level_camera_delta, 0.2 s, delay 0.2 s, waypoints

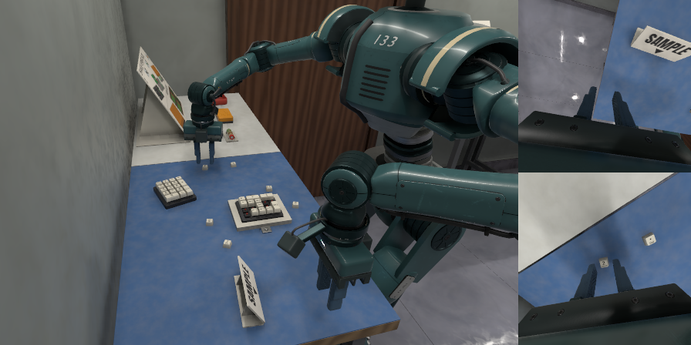R -156 506 952, 0 100 0, 100 0 -3, 30. L 122 433 377, 0 100 0, -26 0 97, 30. Base. Camera 540, 1 50 87, 100 -3 0

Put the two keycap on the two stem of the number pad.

R501505499500500500500 L500500500500500499500 B500500500
